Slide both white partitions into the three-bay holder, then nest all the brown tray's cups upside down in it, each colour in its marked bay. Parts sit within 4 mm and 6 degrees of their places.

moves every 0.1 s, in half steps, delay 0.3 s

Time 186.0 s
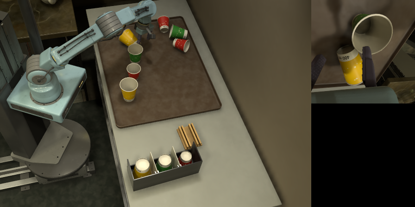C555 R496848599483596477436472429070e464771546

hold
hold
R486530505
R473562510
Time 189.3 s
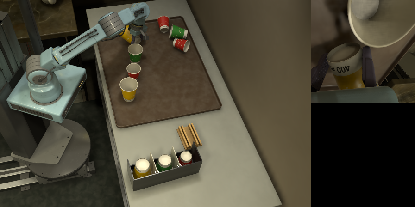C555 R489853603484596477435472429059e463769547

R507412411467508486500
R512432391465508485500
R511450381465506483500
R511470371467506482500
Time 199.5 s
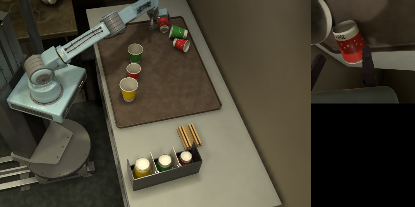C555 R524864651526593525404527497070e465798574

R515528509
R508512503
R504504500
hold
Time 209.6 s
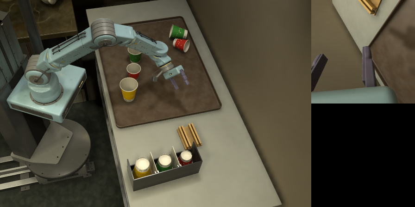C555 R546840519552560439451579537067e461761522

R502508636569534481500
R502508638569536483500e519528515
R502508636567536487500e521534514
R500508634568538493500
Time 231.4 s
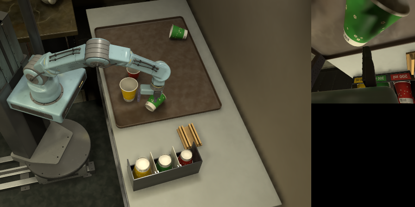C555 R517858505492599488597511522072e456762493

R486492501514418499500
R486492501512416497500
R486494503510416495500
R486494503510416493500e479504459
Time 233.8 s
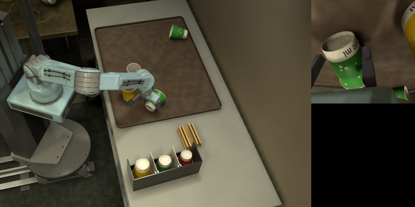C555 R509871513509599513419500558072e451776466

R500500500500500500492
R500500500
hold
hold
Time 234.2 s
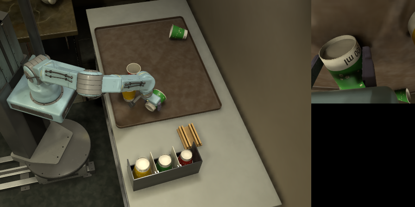C555 R510873512509599512419500558072e451776466

R500500500500500500496
hold
hold
hold
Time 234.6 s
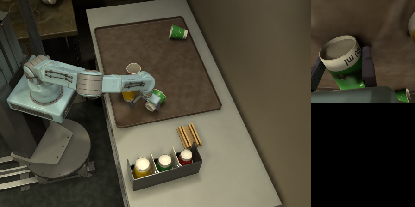C555 R510873512509599512419500558063e451776466

hold
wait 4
R501466490
R504432476496498498500
R506418445481490493500
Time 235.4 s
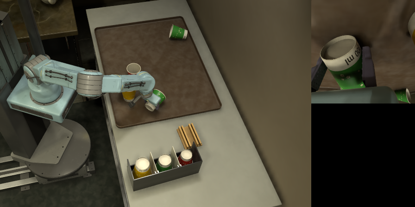C555 R510873512509599512419500558060e451776466

R508422421463482489500
R509432407447474486500e465428545
R511446403435470487500e476436556
R513456401429468491500e489448563
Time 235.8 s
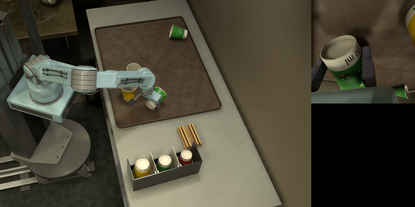C555 R511859504512599504416508554060e443764469

R513458403427470495500e496460560
R511458399426472499500
R511458399426476503500
R511456399424478506500
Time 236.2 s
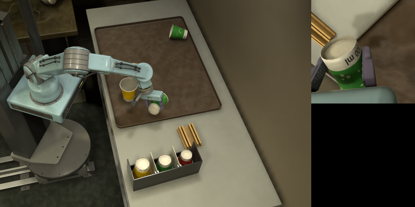C555 R513847483523589461409534523060e440752481

R511458403425482510500
R509456403423486514500e536516529
R509456403421490516500e542526525
R509456403425494518500e546534521
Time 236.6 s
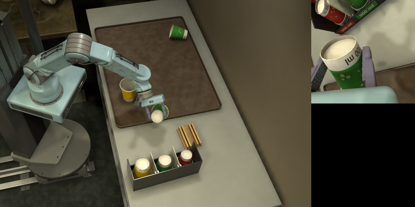C555 R515837462531559425407533488060e443750491

R509458407431498517500e545540517
R508464421453500512500e530530502
R506474439474502506500
R501486464
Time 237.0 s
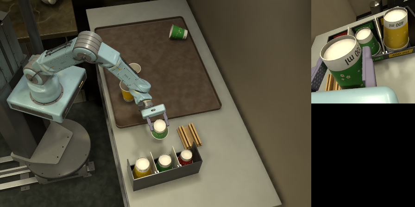C555 R517827441531515406405509470060e452756495

R501498488496500500500
hold
hold
R510504471
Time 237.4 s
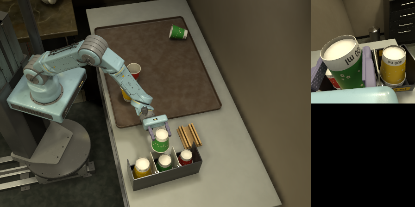C555 R517822430529500404404500471060e454759494

R522508442500498500500
R525524430
R520540440
R512564467e524552468
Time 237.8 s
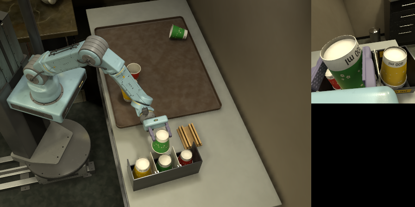C555 R519823426530499405405500470060e455761491

R503582488e531556480
R500586500e538556503
R500578502e539554513
R500560502e531544516
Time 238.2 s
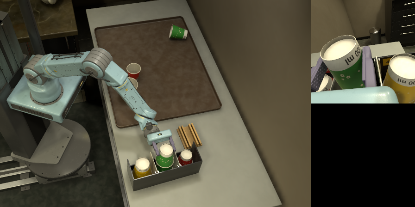C555 R522834416530499405405500470060e460772484

R500540500e523530516
R500522500e513516513
hold
hold
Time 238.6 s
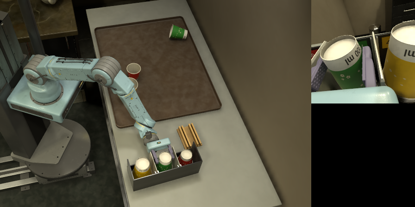C555 R522849416531499405405500469060e467782487

hold
R500500500502500500503
hold
R498498500500500500500
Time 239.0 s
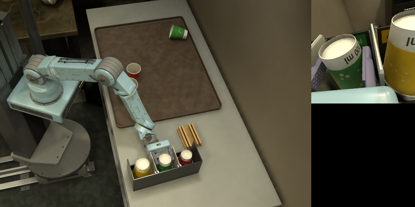C555 R523850416531499405405500469062e468783488

R498492500
R496480502
R493450513
R490422529
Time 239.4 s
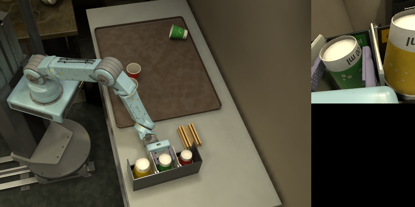C555 R522850416531500405405500469065e467782488

R482424555
R474446580500498502506
R467474601502496502500e476446552
R464492615504494502500e480454554
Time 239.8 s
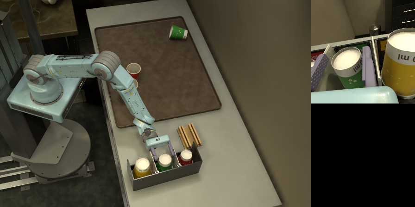C555 R520838420531499405405500469065e462770494

R463502621506490504500e482460557
R463502625506488506500e480462560
R461502621506488506500
R463504621508488505500
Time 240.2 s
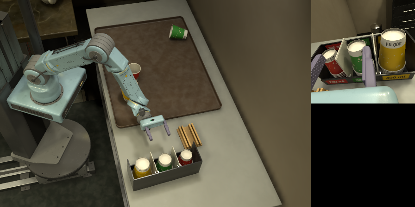C555 R513833443535502406406500465071e458759506

R463504623508488503500
R461502623506488504500
R461502623506488506500
R463504625508488505500e478482552
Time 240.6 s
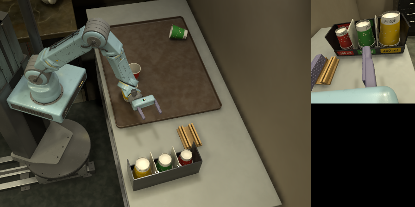C555 R505833470544509411410498456071e453752519

R463504625508488503500e478486550
R461502621506488504500e480490554
R461504623506488506500
R463508623506488506500
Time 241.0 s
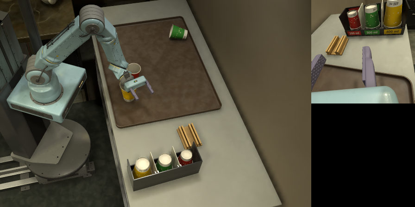C555 R497834497552516416415499447071e447748531

R463520623506486504500
R463532621508486503500
R466548613508488505500
R468562605506488506500e527552568
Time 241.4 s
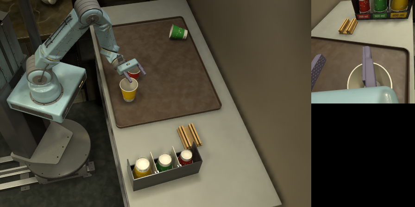C555 R489835523559521422421499439071e444747544

R473576592504490504500e537568569
R476584578504492502500
R482576557
R487558537
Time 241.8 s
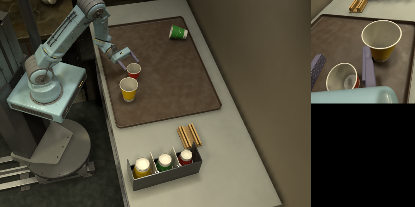C555 R482847547566527430427500432071e449758559

R493532517
hold
R500500500
hold
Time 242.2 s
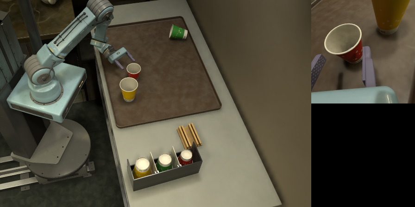C555 R478861559568528432429500430071e453770570

R504502500
R513518489502498502500
R522536478
R530538470
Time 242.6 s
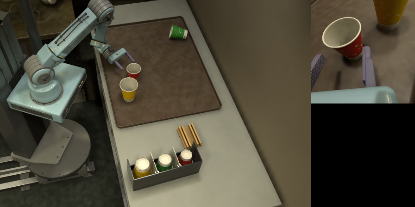C555 R478862559568528432429500430071e453770570

R534528467e528524478
R530518474
R523510484
R512504495
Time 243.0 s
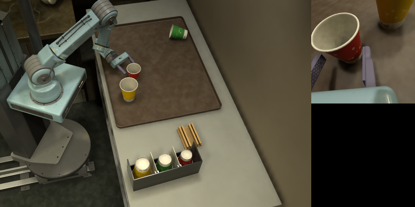C555 R483868554568529433429500429071e459776567

hold
hold
R500498500500500500492
hold
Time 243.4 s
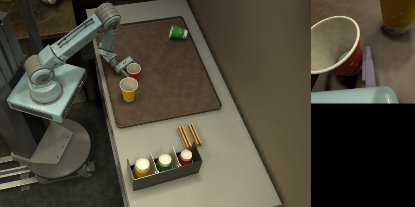C555 R487870551568529433429500429071e460777565

R500500500
hold
R500500502500500500496
hold
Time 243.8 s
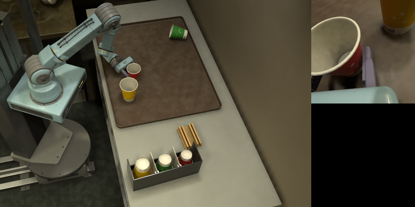C555 R487870551568529433429500429063e460777565

R500500500
hold
hold
hold
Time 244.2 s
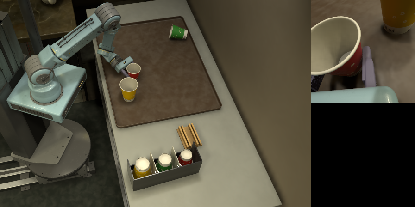C555 R487870551568529433429500429060e460777565

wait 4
R511470491
R525442482500500504500
R540446469508496527500
R547468460516492555500e490418362
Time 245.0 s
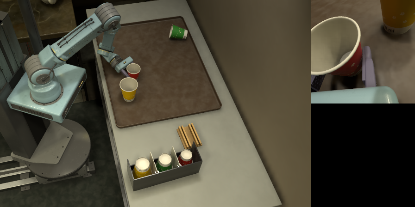C555 R488870551568529433430500429059e459774564

R549484458523488566500
R544494465525484568500
R538500471527482564500
R534502473526482556500
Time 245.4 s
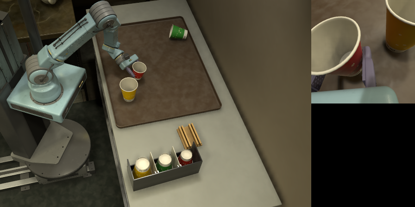C555 R496860543559551438434487426059e456758539

R532502478526480550500e501502406
R531504480527480546500e507516407
R528506478527480544500e513528411
R528508478529478544500e524552396
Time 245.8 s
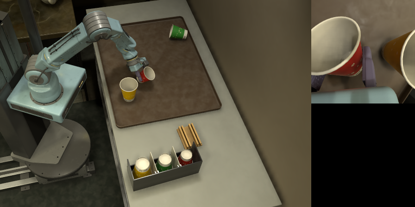C555 R504860537535583457453476415059e455754517

R530508478533476544500e531580379
R532512474535476544500e533602383
R540528469529480534500e534602419
R544544465522484524500
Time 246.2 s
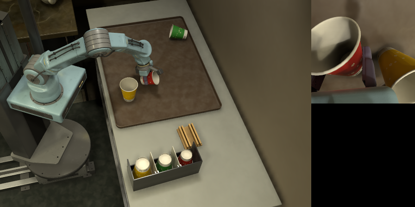C555 R510861533510598480475483405059e459765494

R532550474513490515500
R515544487
R506526498
hold
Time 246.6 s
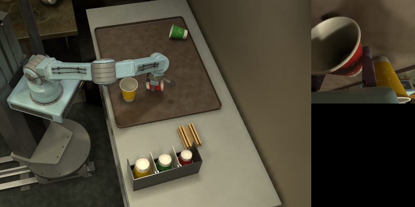C555 R519868525488599500491499400059e466783483

hold
hold
R500500500500500500511
hold
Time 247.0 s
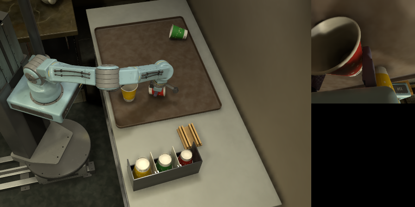C555 R520872525487599501491500400059e467786483

hold
hold
R498480502500502500500
R498446504500506500500
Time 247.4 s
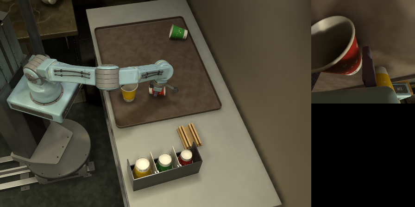C555 R520872525487599501491500400070e467786483

R497436508496524498500
R497456510492554495500e484464507
R497478512491576493500
R497484510493582492500
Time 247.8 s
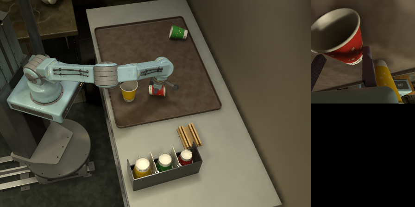C555 R520863525488599501483499401070e464780484

R497486512494584494493
R495488512494584494500
R495490510493584492500e489476511
R495490510495584492500
